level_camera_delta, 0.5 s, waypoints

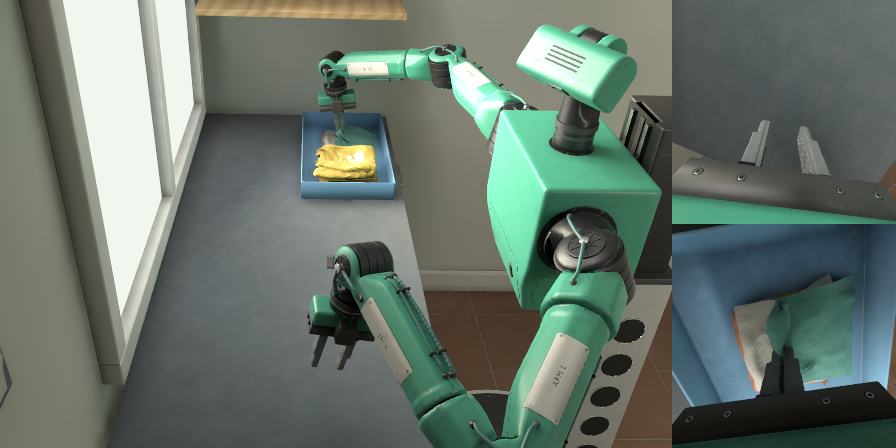R 47 944 1957, 14 99 0, 99 -14 2, 3. L 16 843 848, -24 97 -1, 96 24 12, 35. Base. Camera 1782, 2 55 83, 100 -3 0

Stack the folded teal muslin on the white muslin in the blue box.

R474508500501500488497 L500500499501500500500 B500500500
